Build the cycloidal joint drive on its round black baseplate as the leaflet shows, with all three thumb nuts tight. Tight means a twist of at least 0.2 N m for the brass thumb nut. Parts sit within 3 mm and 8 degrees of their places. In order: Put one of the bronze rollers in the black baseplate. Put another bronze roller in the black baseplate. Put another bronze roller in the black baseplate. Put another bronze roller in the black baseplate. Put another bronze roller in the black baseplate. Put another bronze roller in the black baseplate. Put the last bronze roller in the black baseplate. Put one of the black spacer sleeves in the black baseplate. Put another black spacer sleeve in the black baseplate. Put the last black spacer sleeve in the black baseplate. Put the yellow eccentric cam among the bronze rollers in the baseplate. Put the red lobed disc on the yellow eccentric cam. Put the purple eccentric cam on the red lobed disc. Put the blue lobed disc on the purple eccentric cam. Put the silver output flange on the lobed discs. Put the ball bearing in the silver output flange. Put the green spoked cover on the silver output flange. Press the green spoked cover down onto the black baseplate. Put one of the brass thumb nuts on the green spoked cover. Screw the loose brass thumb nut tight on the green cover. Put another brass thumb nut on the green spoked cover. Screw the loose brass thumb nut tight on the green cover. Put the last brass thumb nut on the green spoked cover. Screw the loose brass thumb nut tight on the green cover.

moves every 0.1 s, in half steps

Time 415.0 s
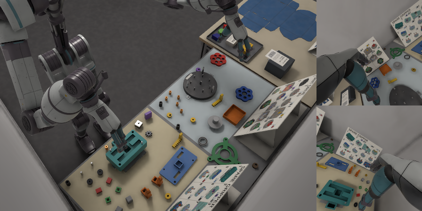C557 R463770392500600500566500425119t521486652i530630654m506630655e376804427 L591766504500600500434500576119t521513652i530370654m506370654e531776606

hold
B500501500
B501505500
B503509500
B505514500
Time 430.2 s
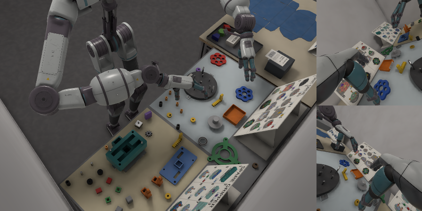C557 R547809467543590495589456489119t521486652i530630654m506630654e393770429 L621816512510591461494540591119t521514652i530370654m506370654e586762665

L492510525500506506500e480520517
L495502525499506504500e482516516
L495504525500506503500e482514516
L495504525499504504500e482514516
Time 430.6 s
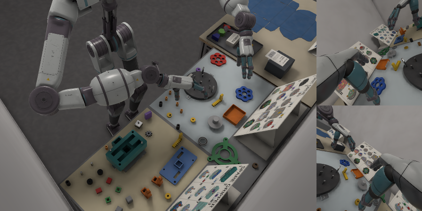C557 R547809467543590495589456489119t521486652i530630654m506630654e393771429 L619817517506591460497540591119t521514652i530370654m506370654e582765669

L496498523499504504500e482512516
L494502523499504504500e483512514
L496498520499506502500e486508514
L496500520499504502500e487506513
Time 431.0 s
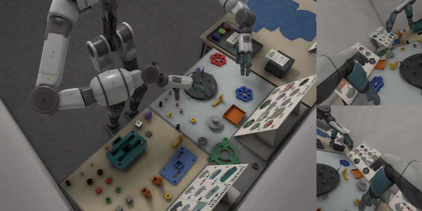C557 R547809467543590495589456489119t521486652i530630654m506630654e393771429 L618817522503591459499541591119t521514652i530370654m506370654e578768672

L499498520499504502500e487506513
L497498519499504502500
L497498516497504503500
L500498513
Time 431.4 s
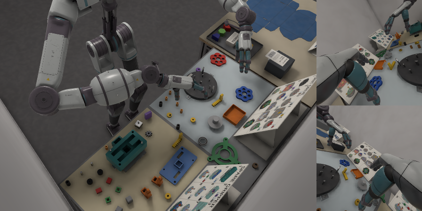C557 R547809467543590495589456489119t521486652i530630654m506630654e393771429 L617817525500590457501543590119t521514652i530370654m506370654e575769675

L501498511499502502500
L499498510
L499498507
L499500504
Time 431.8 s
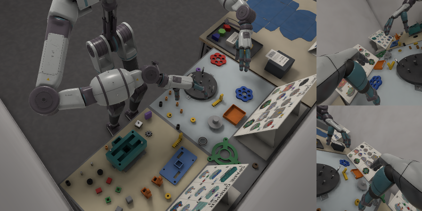C557 R547809467543590494589456489119t521486652i530630654m506630654e393771429 L617816527499590457501543590119t521514652i530370654m506370654e574769676

hold
hold
L500500500498502499500
Ri499500500m500498500
Ri497500500m500476498 L500500500499500502500
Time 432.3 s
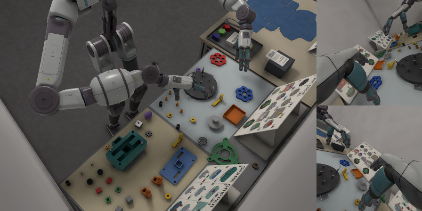C557 R547809467543590495589456489119t521486652i530630654m506630654e393771429 L617816528500590456502544590119t521514652i530370654m506370654e573770676

Ri494500500m500447482 L502498501
Ri493500499m502434454
Rm503453449
Rm502480465
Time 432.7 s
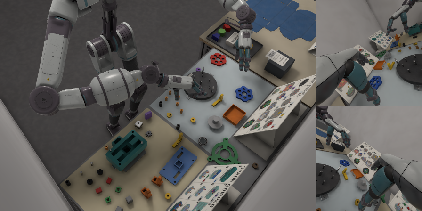C557 R547809467543590494589456489086t521486652i522626654m508559612e393771429 L617816528499590456502544590119t521514652i530370654m506370654e573770676

Rm501495486
Rm500498492
Ri500499500m500500494
R497500503t500503501i500496501 L500504497t500497501i500503501m500504500
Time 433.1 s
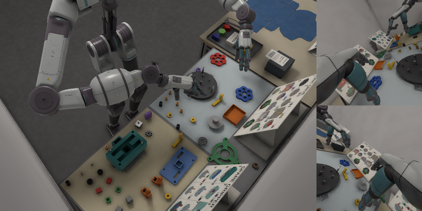C557 R547809467543590494589456489083t521486652i522625654m508554596e393771429 L617816528499590456502544590119t521514652i530370654m506370654e573770676

R495500509500500503500t500507501i500494500 L500512494497500500500t500493501i500507501m500507500
R494500513500498506500t500510501i499494499 L500524494496500499500t500490501i500510501m500510500
R496498515500498506500t500511501i500493499 L498532499493500499500t500490500i500510500m500511500
R494500516500500506500t500510500i500492499 L500526500t500490500i500509500m500511500
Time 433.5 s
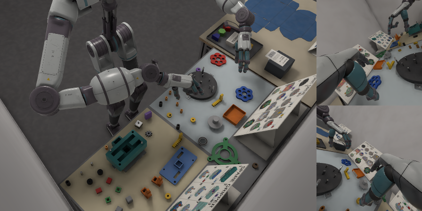C557 R546809469541591495591459490067t522497653i522614655m508555593e394770428 L617820527499588453502547588102t522503653i530382655m506381654e570776675

R492502519502500507500t500510500i500491500 Lt500490500i500510500m500511500
R489502522501498508500t500511500i500490500 Lt500489500i500510500m500510500
R489502525501498508500t500511500i500490500 Lt500489500i500510500m500510500
R490504528502498510500t500510500i500489500 Lt500489500i500510500m500511500
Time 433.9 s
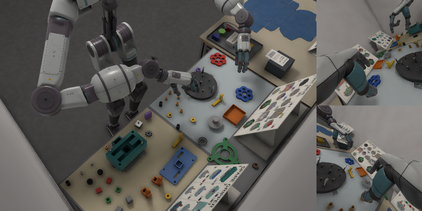C557 R544810474536593496593464490047t522510654i522602655m508555593e395770428 L617822527499588453502547588075t522490653i530394655m506394654e569778675

R490508528501498511500t500510500i500489500 Lt500490500i500511500m500511500
R490512528501498511500t500510500i501489500 Lt500490500i500511500m500511500
R487518531501498514500t500509500i501494500e521494497 Lt500491500i500511500m500511500
R486520532501498514500t500510500i500495500e524494496 Lt500491500i500511500m500511500
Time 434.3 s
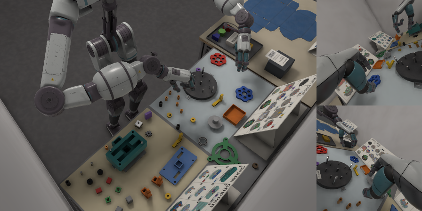C557 R541813480528596497595472491029t522522654i523589655m508554593e399769427 L617822527499588453502547588049t522478653i530408655m506409655e569778675

R489520532501498514500t500499500i500498500 Lt500491500i500506500m500505500
R490528528503498515500t500507498i501488498m500500498 Lt500492500i500505500m500505500
R493534520501498514500t500501500i500498500m501500500 Lt500493498i500507498m500504499
R496540515501496514500t500504500i500500501m500500501 Lt500501500i500502500m500501500
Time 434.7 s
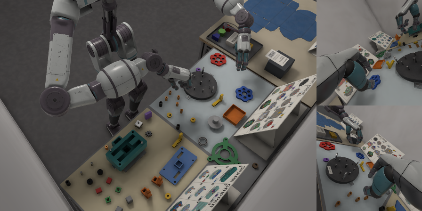C557 R539818486519598498598481492019t522529653i523581654m509554592e404770427 L617822527499588453502547588030t522467653i530417654m506417654e569778675

R496542515501496514500t500503501m500500501 Lt499500500m499500500
R498538512501498514500t500510498i501490498m500500499 Lt500493499i500504499m500502499
R498536509501498511500t500502500i500500499m499500500 Lt500500501i500499500m500501500
R499532504501498508500m500500501 Lt500501500m500500501
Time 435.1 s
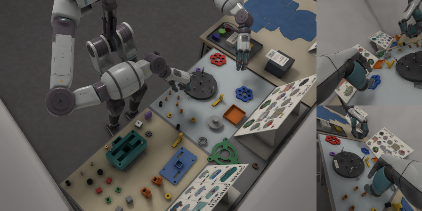C557 R538827488509600500599491494012t522535652i523579654m509554592e408772428 L617822527499588453502547588025t521464652i530420654m506418654e569778675

R500532503502500507500i499506501m500500501e513504500 Lt500503501m500499501
R500530503500500506500e513502500
R502528501499500504500e510506503
R501524498499500504500
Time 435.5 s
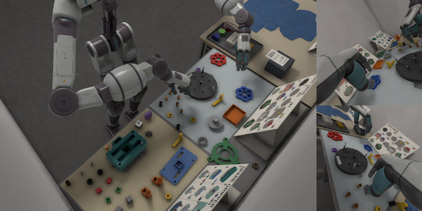C557 R537832489506600500600494494018t522532653i523585655m509554593e410773428 L617822527499588453502547588030t521467653i530417655m506417655e569778675

R500522500
R499518502
R500518500
R500514500
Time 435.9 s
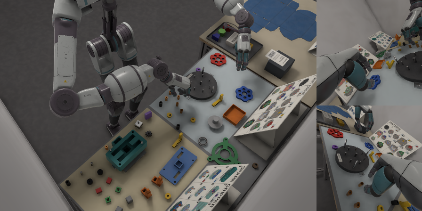C557 R537837489504600500600496494018t522532653i523585655m509554593e410775429 L617822527499588453502547588030t521467653i530417655m506417655e569778675

hold
R500500500
hold
hold
R498504506
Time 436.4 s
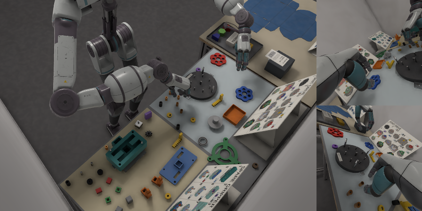C557 R537838489504600500600496494018t522532653i523585655m509554593e410775430 L617822527499588453502547588030t521467653i530417655m506417655e569778675

R497508513501498498500
R496516517
R497524513
R499532507
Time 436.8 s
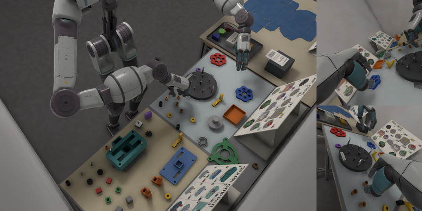C557 R537842492504600500600496495018t522532653i523585655m509554593e410778431 L617822527499588453502547588030t521467653i530417655m506417655e569778675

R500534503
R500532500
R500526500
R501518498
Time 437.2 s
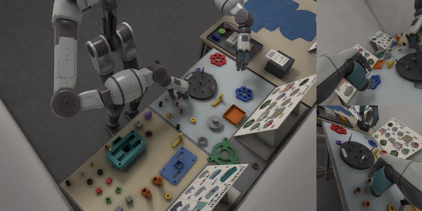C557 R537847492504600501600496495018t521531653i523585655m509554593e410781433 L617822527499588453502547588030t521467653i530417655m506417655e569778675

R500516500
hold
R498516499
hold
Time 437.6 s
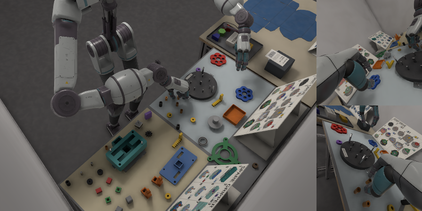C557 R537847492503600501600497495017t521532653i523585655m509554593e410781433 L617822527499588453502547588030t521467653i530417655m506417655e569778675

hold
R501514498t501499501
R498500499e497496497
R498488499
R500486500t501498500
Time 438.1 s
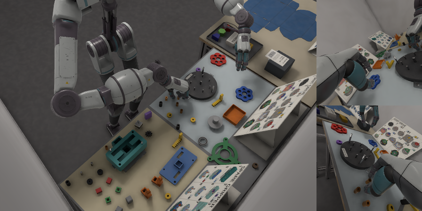C557 R536846492504600501600496495018t522531654i523585655m509554593e410780432 L617822527499588453502547588030t521467653i530417655m506417655e569778675

R500490500
hold
hold
Rt499502500i500498500
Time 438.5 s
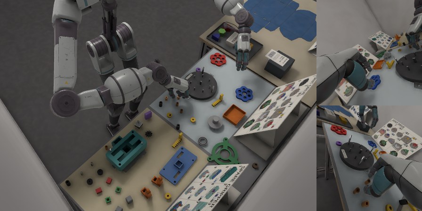C557 R536845492505600500600495495019t522531653i523585655m509554593e410779432 L617821527499588453502548588030t521467653i530417655m506417655e569778675

Rt500506500i501495500
Rt500509500i501491500
Rt500511500i501490500
Rt500501499i500498499m500500499
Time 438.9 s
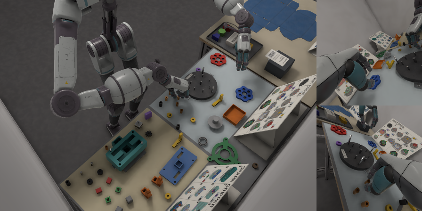C557 R537845492505600500600495495006t522539653i524577655m509554593e410779432 L617822527499588453502547588030t521467653i530417655m506417655e569778675

Rt500505499i501494499m500500497
Rt500501500i500497500m500500499
Rt500502501i500498501m500500501
Rt500499500i500501500
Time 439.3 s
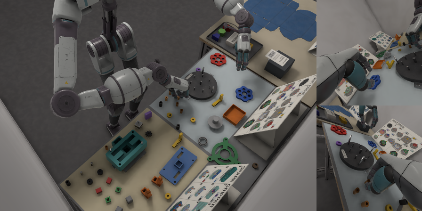C557 R537845492505600500600495495002t522541653i524573655m509554592e410779432 L617822527499588453502547588030t521467653i530417655m506417655e569778675

Rt500503499i500497499m500500499
Rt500506498i501493498m500499496
Rt500507498i501493498
R500498500t501509498i501492498m500500496
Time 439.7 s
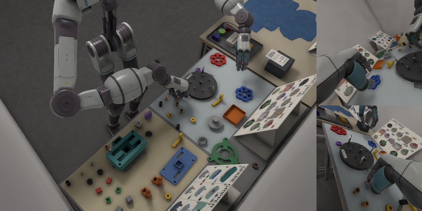C557 R536845492505600500600495495000t521542653i524572654m509554589e410779432 L617822527499588453502547588030t521467653i530417655m506417655e569778675

R500486500m500500496
R500472500m500500496
R500454500m500500496
R500440503m500500496
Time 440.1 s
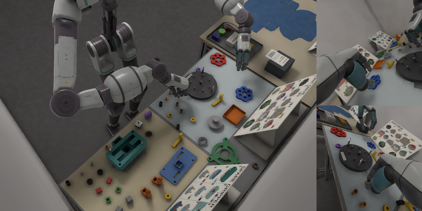C557 R536840492505600500600495495000t521543653i524572655m509554585e410777431 L617822527499588453502547588030t521467653i530417655m506417655e569778675

R506424502500496500500e517460480
R515418510502492501500m500500496e529452478
R546432523502484501500
R574458539499478502500
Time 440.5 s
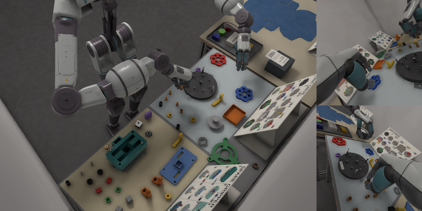C557 R541824494505600501600495501000t521543653i524572655m509554580e416769427 L617821527499588452502548588030t521467653i530417655m506417655e569778675

R588490545499478502500m500502499
R582512543500480500500
R558532530501482498500e558508515
R531544519501486498500e531510510
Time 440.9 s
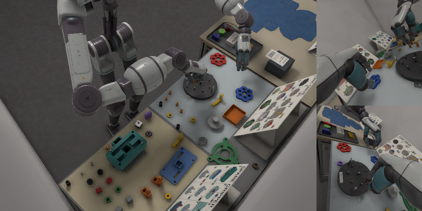C557 R556825502504600501599496515001t521543653i524572655m509556579e435770430 L617822527499588453502547588030t521467653i530417655m506417655e569778675

R510544506501492498500
R502534501
R500520500
R500508500
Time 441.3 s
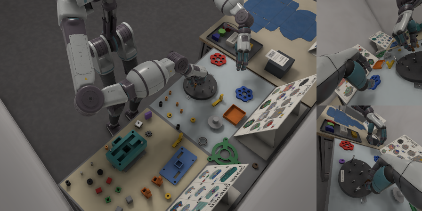C557 R558833503504600502598496520001t521543653i524572655m509556579e436772431 L617821527499588453502547588030t521467653i530417655m506417655e569778675

hold
hold
R498502499
R500504497
